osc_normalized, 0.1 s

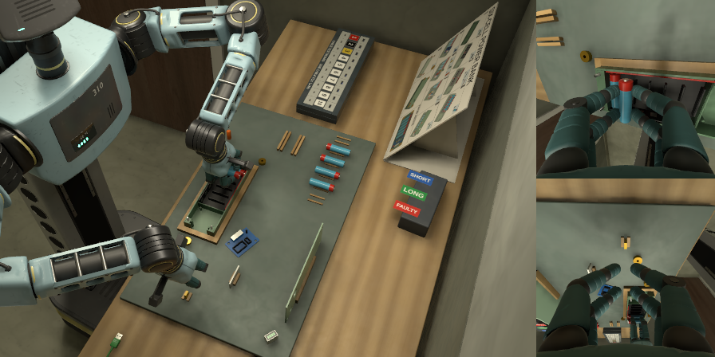R 458 -158 104, -5 31 -95, -99 -14 1, 12, tips 19 -14 131, 19 14 131, -19 14 131, -19 -14 131. L 374 141 64, -3 35 -94, 10 -93 -35, 12, tips 19 14 130, 19 -14 130, -19 -14 130, -19 14 130. Base. Camera 890 -574 1199, -29 52 -80, 87 49 0

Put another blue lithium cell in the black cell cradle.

[0.000, 0.000, 0.000, 0.000, 0.000, 0.000, 0.79, 0.000, 0.000, 0.000, 0.000, 0.000, 0.000, 0.000, 0.000, 0.000, 0.000, 0.000, 0.000, -0.001, 0.002, -0.003, 0.000, 0.000, 0.000, 1.00, 0.000, 0.000, 0.000, 0.000, 0.000, 0.000, 0.000, 0.000, 0.000, 0.000, 0.000, 0.000, 0.000, 0.000, 0.000]
